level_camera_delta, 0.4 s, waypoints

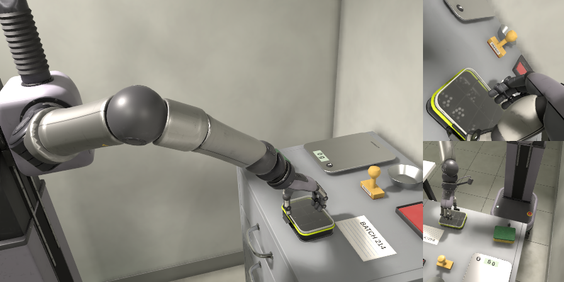R 153 590 700, 4 100 1, 96 -4 27, 53, tips 13 7 105, 18 72 106, 3 73 105, -10 73 102. Camera 644, -5 49 87, 100 10 0

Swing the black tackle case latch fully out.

R500512500500501499499i500500500m500500500r500500500
